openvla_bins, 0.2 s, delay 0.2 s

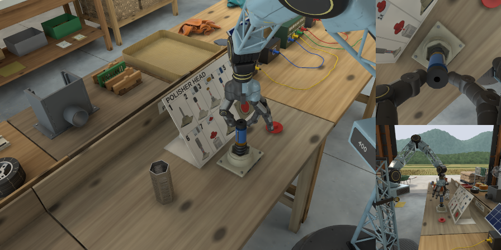R 186 -13 1134, 9 76 64, 99 -2 -12, 30, tips 0 -30 176, 30 95 176, 0 24 178, -30 95 176. Base. Camera 927, -9 -76 -64

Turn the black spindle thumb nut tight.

128 128 128 129 133 132 53 128 126 129 128 128 128 128 130 128 128 128 128 128 128 128
